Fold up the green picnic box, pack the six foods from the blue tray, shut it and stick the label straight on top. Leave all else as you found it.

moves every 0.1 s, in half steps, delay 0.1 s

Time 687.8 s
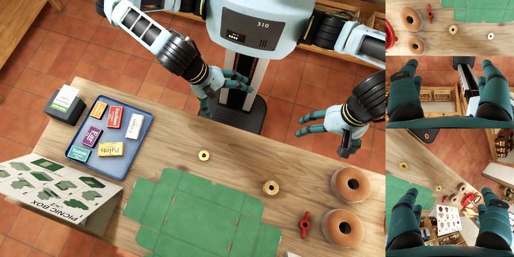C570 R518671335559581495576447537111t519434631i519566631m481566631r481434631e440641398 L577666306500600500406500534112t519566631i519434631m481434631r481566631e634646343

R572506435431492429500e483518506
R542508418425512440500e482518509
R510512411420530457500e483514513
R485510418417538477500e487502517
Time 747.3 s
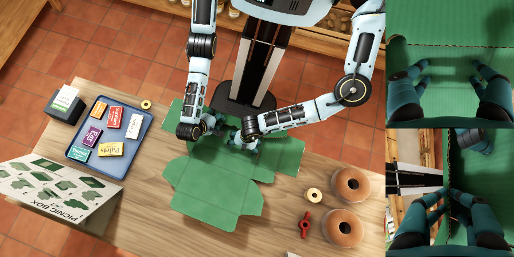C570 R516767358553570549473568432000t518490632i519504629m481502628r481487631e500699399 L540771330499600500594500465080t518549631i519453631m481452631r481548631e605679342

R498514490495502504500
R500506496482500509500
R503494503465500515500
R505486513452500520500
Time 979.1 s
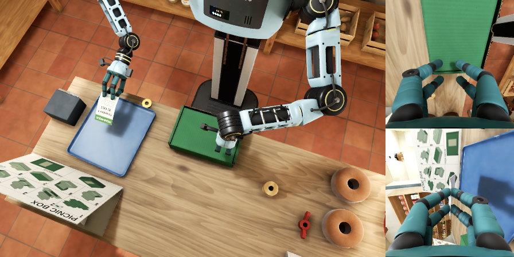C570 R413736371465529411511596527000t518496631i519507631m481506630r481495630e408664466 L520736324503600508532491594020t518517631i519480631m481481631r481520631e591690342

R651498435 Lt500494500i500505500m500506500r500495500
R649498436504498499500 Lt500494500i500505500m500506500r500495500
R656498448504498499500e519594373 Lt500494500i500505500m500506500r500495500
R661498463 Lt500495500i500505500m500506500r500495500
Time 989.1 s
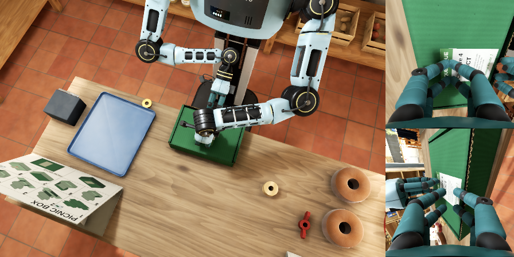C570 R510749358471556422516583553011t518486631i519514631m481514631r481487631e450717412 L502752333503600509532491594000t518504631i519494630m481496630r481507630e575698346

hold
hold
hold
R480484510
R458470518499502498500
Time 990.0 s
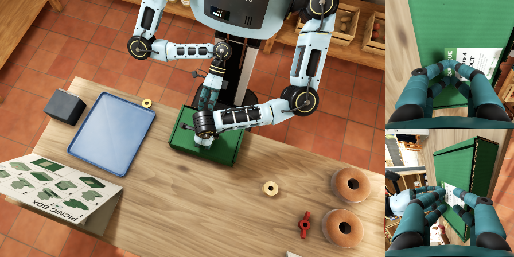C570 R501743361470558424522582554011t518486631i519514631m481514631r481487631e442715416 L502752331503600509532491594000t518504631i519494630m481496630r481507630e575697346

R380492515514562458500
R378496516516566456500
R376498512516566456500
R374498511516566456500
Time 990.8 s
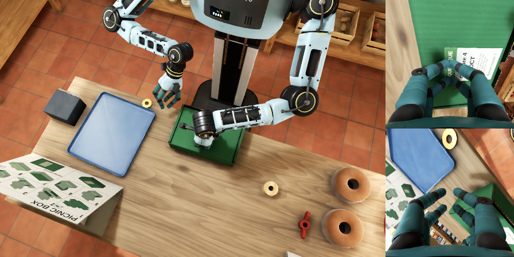C570 R460743368466586461585546526011t518486631i519514631m481513631r481487631e421704438 L502752331503600509532491594000t518504631i519494630m481496631r481507630e575697346

R387540574514558458500
R389544575515556460500
R389544574513556461500
R392544572514554463500
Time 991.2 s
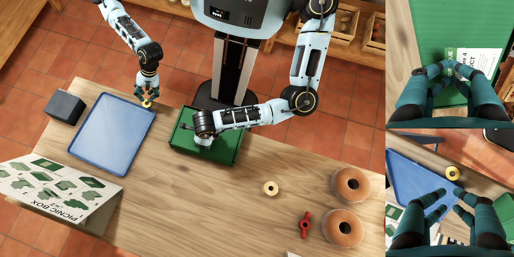C570 R440750379478595479598522498011t518486631i519514631m481513631r481487631e411688454 L502752331503600509532491594000t518504631i519494630m481496631r481507630e575697346

R404538564511548466500
R419530552509540473500
R449518534506526483500
hold
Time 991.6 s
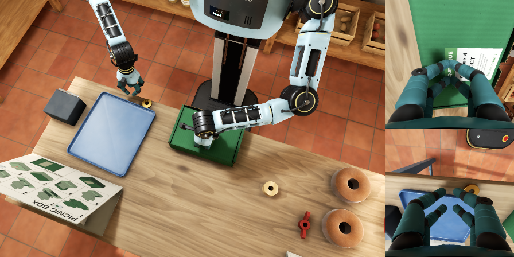C570 R424757390494599490596503471011t518486631i519514631m481513631r481487631e407668462 L502752331503600509532491594000t518504631i519494630m481496631r481507630e575697346

hold
hold
hold
hold
hold
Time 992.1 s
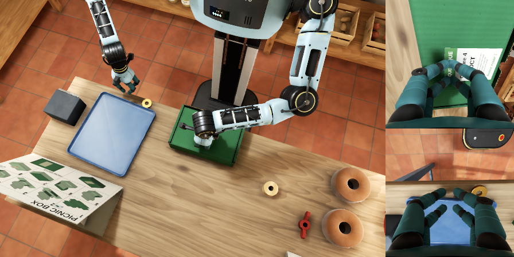C570 R421758392497600492594500465011t518486631i519514631m481513631r481487631e407665462 L502752331503600509532491594000t518504631i519494630m481496631r481507630e575697346

R504498499
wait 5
L503504501
hold
hold
L505506509
L507506519
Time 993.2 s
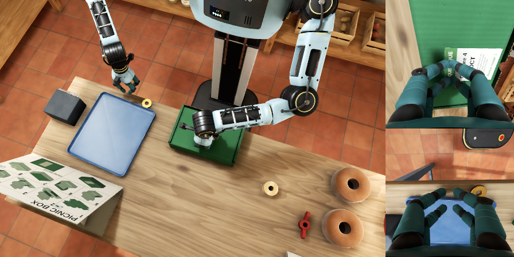C570 R421758392497600492594500465011t518486631i519514631m481513631r481487631e407666462 L502752331503600508532491594000t518504631i519494630m481496631r481507630e575697346

L510506526
L512504532
L512504532
L512504532
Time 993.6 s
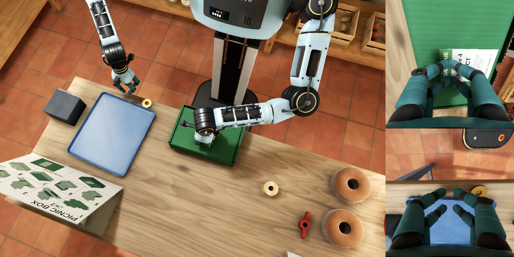C570 R421758392497600492594500465011t518486631i519514631m481513631r481487631e407666462 L502752334502600508532492594000t518504631i519493630m481496631r481507630e576698346

L512504532
L513504529
L514502531
L513502529
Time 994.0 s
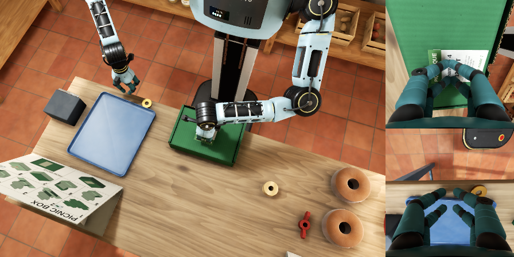C570 R421758392497600492594500465011t518486631i519514631m481513631r481487631e407666462 L504752339502600508532492594000t518504631i519493631m481496631r481507630e578700347

L511502530r500485493
L511504530
L511504530
L511502530r500484492
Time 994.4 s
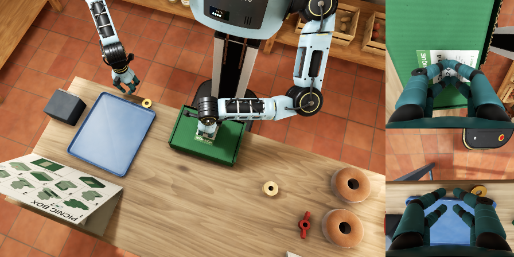C570 R421758392497600492594500465011t518486631i519514631m481513631r481487631e407666462 L505752344502600508532491594000t518504631i519493631m481496631r481507631e580701347

L512502532
L511504530
L511504530
L511504530
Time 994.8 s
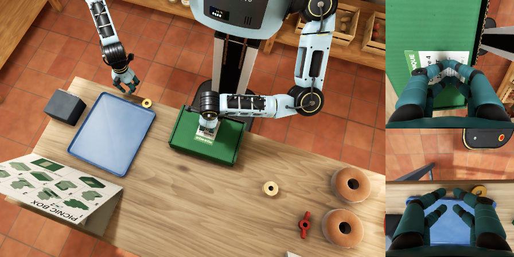C570 R421758392497600492594500465011t518486631i519514631m481513631r481487631e407666462 L506752348502600508532492594000t518504631i519493631m481496631r481507631e582702348

L512502532
L513504529
L510502522
hold
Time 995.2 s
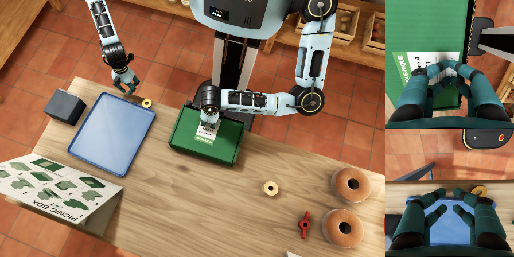C570 R421758392497600492594500465011t518486631i519514631m481513631r481487631e407666462 L508752353502600508532491594000t518504631i519493631m481496631r481507631e583703349

L505504507
L503504503
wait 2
L503506503
hold
L503508503
hold
L501510497
L498510488
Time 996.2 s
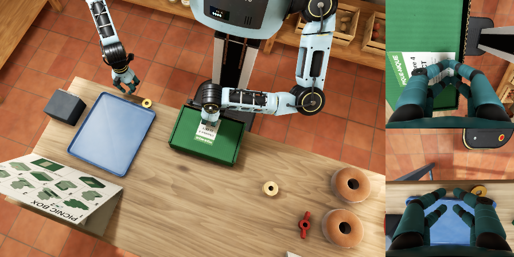C570 R421758392497600492594500465011t518486631i519514631m481513631r481487631e407666462 L508752354502600508532491594000t518504631i519494630m481496631r481507631e583704350

L495508476r500484492
L493508469499500498500
L491510465
L490510463
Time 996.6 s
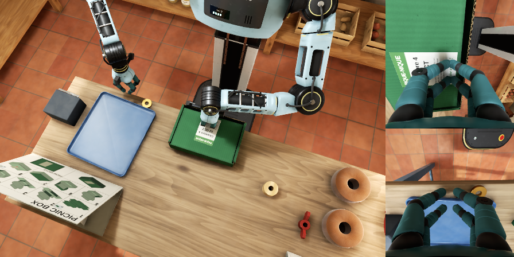C570 R421758393497600492594500465011t518486631i519514631m481513631r481487631e407666462 L507753352503600509532491594000t518505631i519495630m481497630r481508631e582703349

L490510463
L492512462
L492512462
L492512462
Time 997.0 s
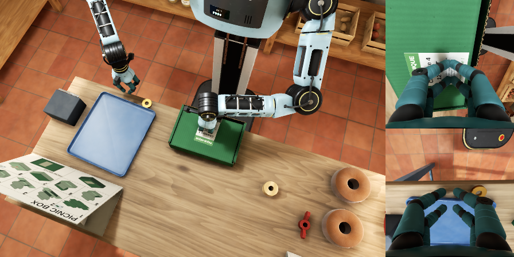C570 R421758393497600491594500465011t518486631i519514631m481513631r481487631e407666462 L505752347503600509532491594000t518505631i519495630m481498630r481508631e580702348

L492512460t500487494r500484492
R501500497 L492512460t500488494r500483492
L492512460
L492512462
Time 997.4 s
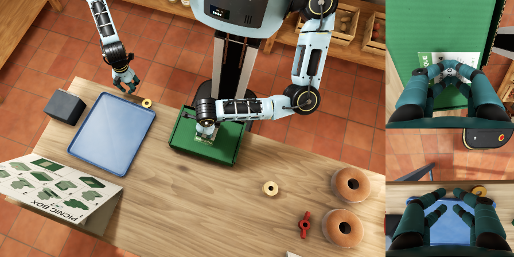C570 R421758393497600491594500465011t518486631i519514631m481513631r481487631e407666462 L503752341503600509532491594000t518505631i519495630m481498630r481508631e577700348

L490512463
L492512462
L494512466
hold
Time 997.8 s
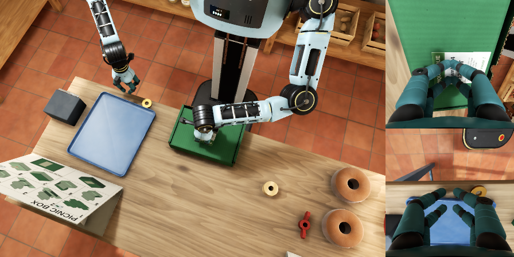C570 R421758393497600491594500465011t518486631i519514631m481513631r481487631e407666462 L502752336503600509532491594000t518506631i519496630m481498630r481508631e575699347

hold
hold
hold
Rt500494500i500506500m500506500r500494500 L504484499i500513494m500513493r500484492
Rt500482500i500518500m500518500r500482500 L506458504497504499500t500499498i500501498m500501498r500495496
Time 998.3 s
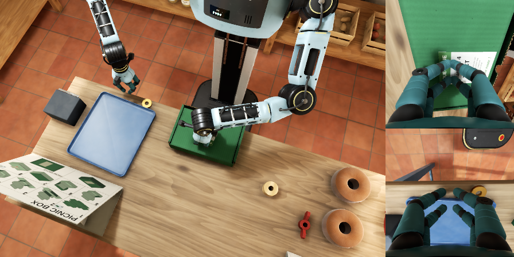C570 R421758393497600491594500465011t518486631i519514631m481513631r481487631e407666462 L501752334503600509532491594000t518506631i519495630m481498630r481508631e574698347

Rt500478500i500522500m500523500r500477500 L512444526490526497500t500521502i500480502m500478502r500517501
R503500503 L519448551483550496500t500536501i500465501m500466502r500533501
R505516507 L527466571478572493500i500466501m500464501r500533501
R505536507 L529482579476582492500t500520498m500475499
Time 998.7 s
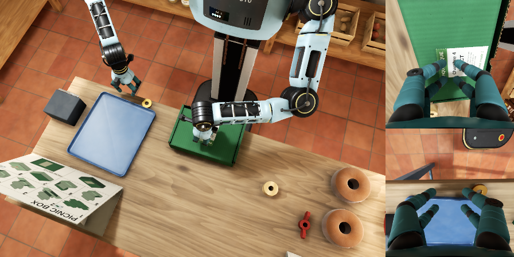C570 R421758392497600492594500465051t518466631i519533631m481533631r481467632e407666462 L502745336505600504543494590027t518523633i519480632m481482632r481520632e575697345

R503552503 L529494579476588492500
R502556499 L529500577476590492500
R501550497i500501500 L531502576476590492500e511484489
R500540494 L531500578475590490500
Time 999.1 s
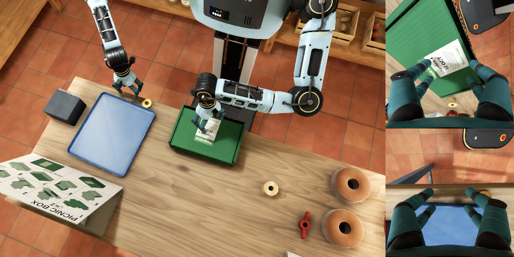C570 R421765392497600492594500465057t518463631i519536631m481537631r481463631e408672462 L506743349506599486580504560068t518543631i519458631m481458631r481542631e578696344

R498524490 L534500579475588490500
R496512484 L534500579473588491500
R495502481 L533504577476588492500
R494496479 L531512572476586492500
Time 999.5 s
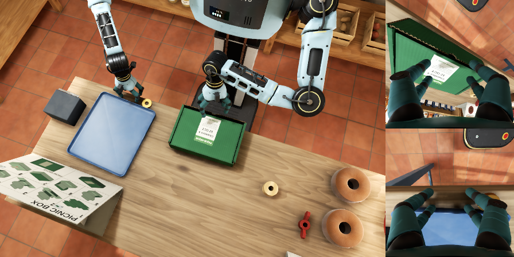C570 R420770391497600492594500465057t518463631i519537631m481537631r481463631e409678461 L511743361499595469599505512069t518543631i519458631m481457631r481542631e579693343

R498484484500500500500 L525540555483568494500
R504472492502500499500 L514570533488548496500
R521462492504500499500 L509592512495526498500e501514508
R541460489506500498500 L503596497497512499500
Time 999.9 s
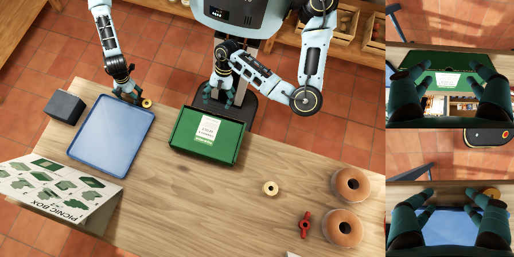C570 R420769388497600492594500465057t518463631i519537631m481537631r481463631e409680460 L514749370487591460595500470069t518543631i519458631m481457631r481543631e579692342

R565470480507500497500 L497580482
R578482473509500497500 L493558470
R582492469509500497500 L487532460
R580496468507500497500 L484514451
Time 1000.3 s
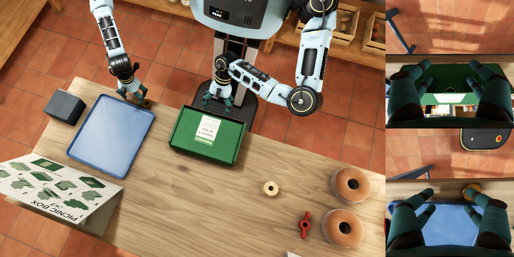C570 R428764385498600496594500465057t518463631i519537631m481537631r481463631e410684457 L514763368486590459594499465069t518543631i519458631m481457631r481543631e579695344

R557498476 L479504439
R532498488 L477500432
L475498426
L474498424
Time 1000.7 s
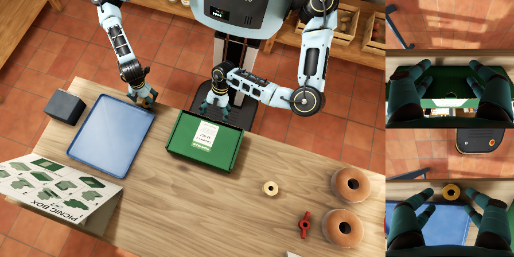C570 R438763381499600500594500465057t518463631i519537631m481537631r481463631e413693452 L510765359486591460594499465069t518543631i519458631m481457631r481543631e580693343

L474498424
L474498424e494478489
L474498424m500501500
L475498426
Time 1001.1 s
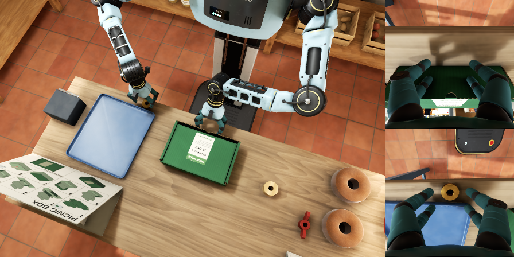C570 R438763381500600499594500465057t518463631i519537631m481537631r481463631e413693452 L506765346486591460594499465069t518543631i519458631m481457631r481543631e580690341

L474498424
L475498426
L474498424
L475498426
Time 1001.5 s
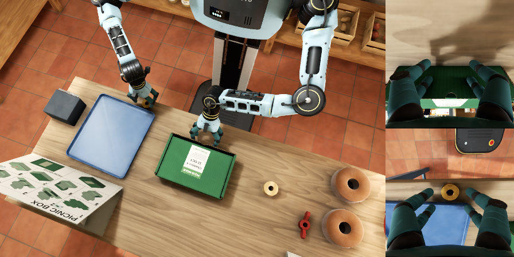C570 R438763381500600499594500465057t518463631i519537631m481537631r481463631e413693452 L501765334486591460594499465069t518543631i519458631m481457631r481543631e579688340

L475498426
L477498432r500499500
L484498452
hold
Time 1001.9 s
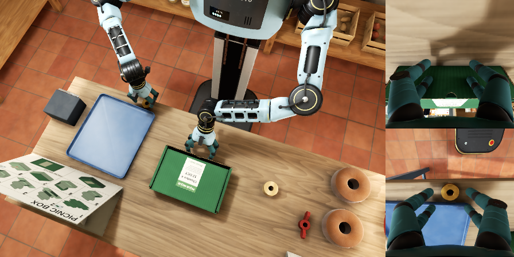C570 R438763381500600499594500465057t518463631i519537631m481537631r481463631e413693452 L496765321486591460594499465069t518543631i519458631m481457631r481543631e575687340

hold
hold
hold
hold
hold
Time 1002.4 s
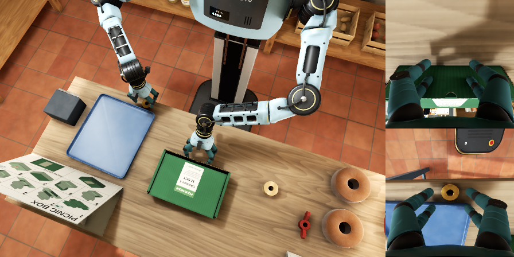C570 R438763381500600499594500465057t518463631i519537631m481537631r481463631e413693452 L495764318486591460594499465069t518543631i519458631m481457631r481543631e575687340

hold
L504500499r500500499
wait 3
R503514501 L514482514e508484493
R503528501 L526462531e524478489
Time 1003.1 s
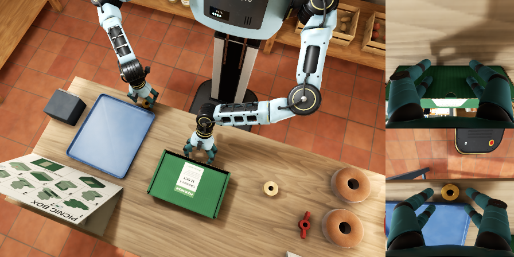C570 R438763381500600499594500465057t518463631i519537631m481537631r481463631e413693452 L496765318486590460594499465069t518543631i519458631m481457631r481543630e575687340

R505538502 L546444543r500500501e548470484
R505536502500500500500 L567434543502502499500
R503532503 L597436526504504499500
R503524503 L624442507503506497500
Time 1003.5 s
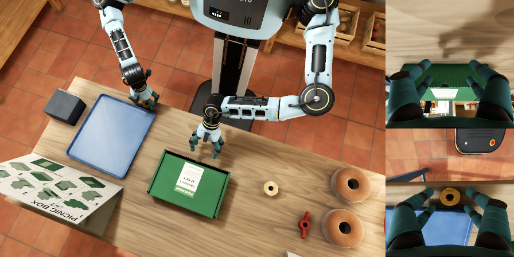C570 R439769381500600500594500465057t518463631i519537631m481537631r481463631e414695452 L503756324485590460593500464069t518543631i519458631m481457631r481543631e582682338

R503516501 L643450489505508496500
L651452482505510496500
L652452479507510497500e653444545
L652454479507510497500e650446564
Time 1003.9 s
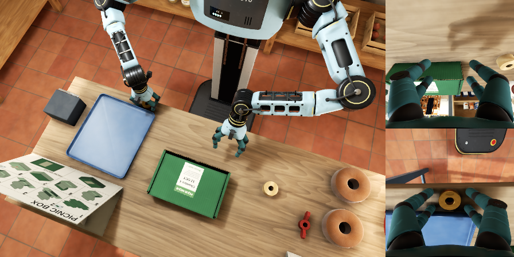C570 R439772381500600500594500465057t518463631i519537631m481537631r481463631e415697451 L526747323484591463592499460069t518543631i519458631m481457631r481543631e604675339

L652454479507510497500e642452582
L652454479505510496500e633460598
L651454480505510496500e620466609
Ri500501500r500501499 L644456480505510496500
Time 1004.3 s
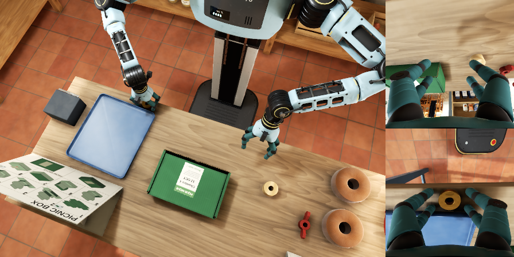C570 R439772381500600500594500465057t518463631i519537631m481537631r481462631e415697451 L551739319483593467589500454069t518543631i519458631m481457631r481543631e629667351

L624462484506508498500
L600468488504506499500
L564480493
hold
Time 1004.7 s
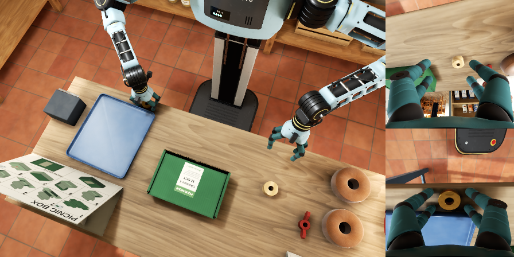C570 R439772381500600500594500465057t518463631i519536631m481537631r481463630e415697451 L571733317482594470587501450069t518543631i519458631m481457631r481543631e644663369

Rr500500501
Ri500502500
hold
L501498502
Rt500505500i500495500m500495500r500505500
hold
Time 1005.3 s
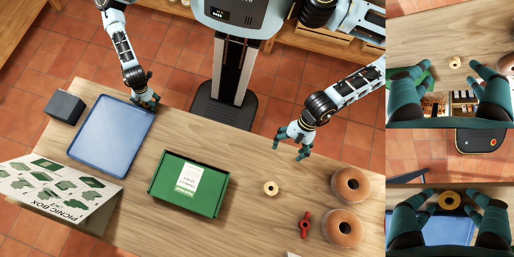C570 R439772381500600500594500465058t518463631i519538631m481537631r481463631e415697451 L573733316483594470587500450069t518543631i519458631m481457631r481543631e646663372

Rt500505500m500495500
Rt500505500i500495500m500495500r500505500
Rt500505500i500495500m500495500r500505500
Rt500505500i500495500m500495500r500505500
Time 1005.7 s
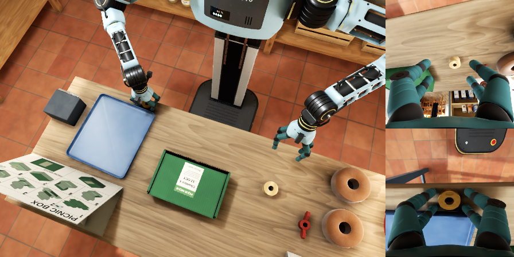C570 R439772381500600500594500465049t518468631i519534631m481532631r481467631e415697451 L573733316483594470587500450069t518543631i519458631m481457631r481543631e646663372

Rt500505500i500495500m500495500r500505500
Rt500505500i500495500m500495500r500505500
Rt500505500i500495500m500495500r500505500
R501500502t500505500i500495500m500495500r500506500
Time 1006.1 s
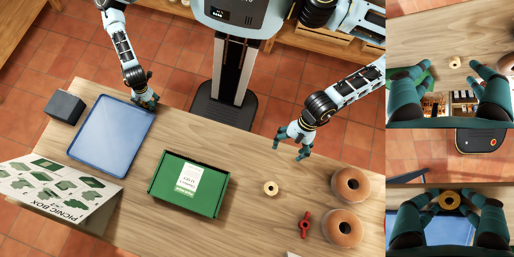C570 R439772381500600500594500465038t518474631i519529631m481526631r481472631e415697451 L573733316483594470587500450069t518543631i519458631m481457631r481543631e646663372

R501498502t500505500i500495500m500495500r500506500
Rt500505500i500495500m500495500r500506500
Rt500499500i500495500m500501500r500506500
Ri500495500r500500499
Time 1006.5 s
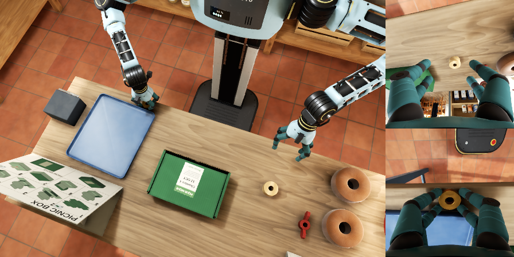C570 R439772381500600500594500465028t519479631i519524631m481522631r481477632e415697451 L573733316483594470587500450069t518543631i519458631m481457631r481543631e646663372

Ri500498500
Rt500506499i500495498m500492498r500507498
Rt500510497i500490496m500487496r500514496
Rt500508498i500492497m500490497r500511497
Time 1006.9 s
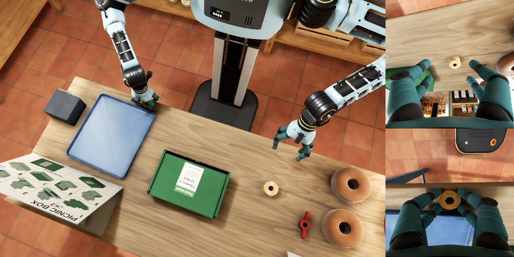C570 R439772381500600500594500465027t519478631i519521631m481523631r481477631e415697451 L573733316483594470587500450069t518543631i519458631m481457631r481543631e646663372

Ri500490497m500489497r500511497
Rm500488497r500511497
hold
Rt500506498m500489497
hold
R497500503
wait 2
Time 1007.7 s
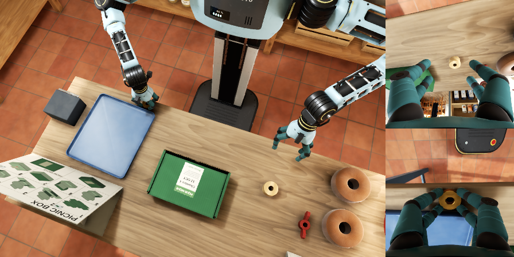C570 R439772381500600500594500465023t519481630i519520631m481521631r481479631e415697451 L573733316483594470587500450069t518543631i519458631m481457631r481543631e646663372

hold
R501498502
hold
hold
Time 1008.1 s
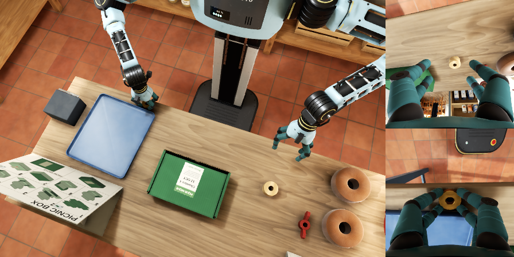C570 R439772381500600500594500465023t519481630i519520631m481521631r481479631e415696452 L573733316483594470587500450069t518543631i519458631m481457631r481543631e646663372

R514488497
R531476491
R560476478
R585484466
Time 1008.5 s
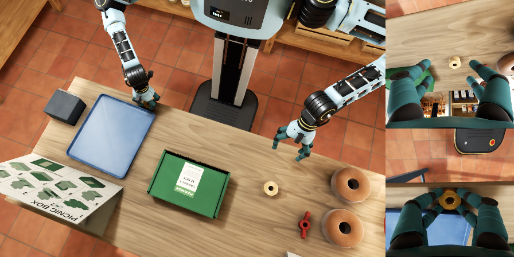C570 R441769380500600500594500465023t519481630i519520631m481521631r481479631e415697451 L573733316483594470587500450069t518543631i519458631m481457631r481543631e646663372

R604492457t500507498i500489497m500487496r500513496
R611496454t499508498i500487496m500486495r500515495
R608496447i500486495m500484494r500516494
R605496437
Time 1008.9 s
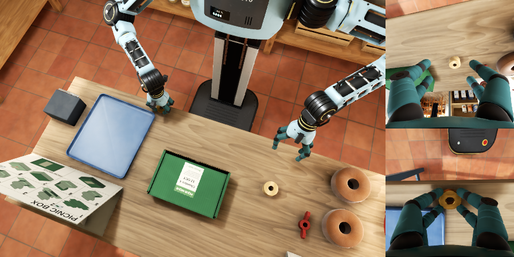C570 R458768373500600500594500465022t519481631i519520631m481521631r481479631e421706442 L573733316483594470587500450069t518543631i519458631m481457631r481543631e646663372

R595496422m500484495
R588496410t500509497m500485495
R580496400
R577496397
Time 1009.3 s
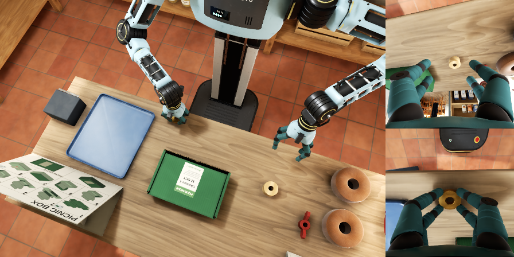C570 R474768360500600500594501465022t519481631i519520630m481521631r481480631e433714427 L573733316483594470587500450069t518543631i519458631m481457631r481543631e646663372

R575496393
R576498395
R573496394
R572498394
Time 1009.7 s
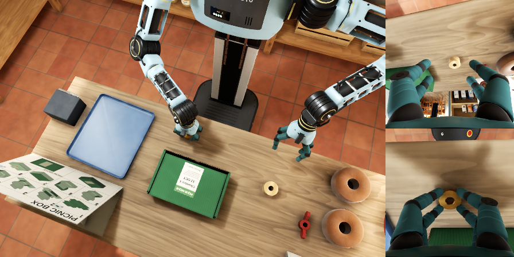C570 R486768342500600501594501465022t519481630i519520630m481521631r481480631e446714410 L573733316483594470587500450069t518543631i519458631m481457631r481543631e646663373

R569498398
R566502407
R546510434
R527520462
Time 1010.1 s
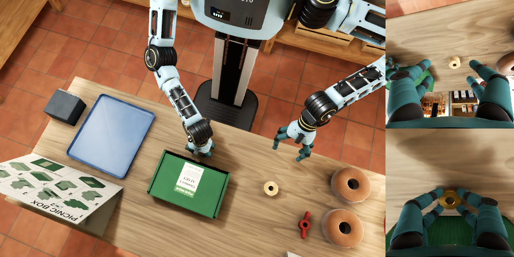C570 R498769325499600501594501465022t519481630i519520630m481521631r481480631e463707394 L573733316483594470587500450069t518543631i519458631m481457631r481543631e646663373

R508518486
hold
R497504503
hold
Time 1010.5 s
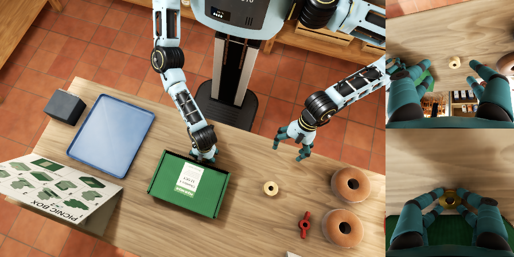C570 R500771321500600500594501465022t519481630i519520630m481521631r481480631e469704391 L573733316483594470587500450069t518543631i519458631m481457631r481543631e646663373

hold
hold
Rt500504499i500493498m500492498r500508498
Rt499500500i500501500m500501500r500500501
R499500503t500498500i500502500m500502500r500498500
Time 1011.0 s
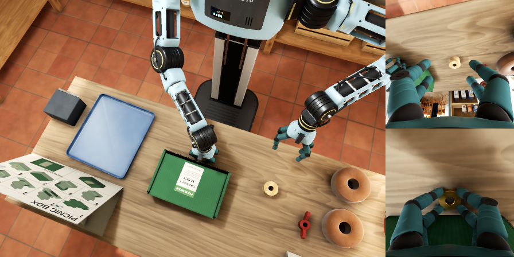C570 R500771321500600500594500465022t519481630i519520630m481521631r481480631e469704391 L573733316483594470587500450069t518543631i519458631m481457631r481543631e646663373

Rt500496500i500504500m500504500r500496500
Rt500489500i500510500m500510500r500490499
Rt500481500i500518500m500517500r500482499
Rt500486500i500513500m500512500r500481499
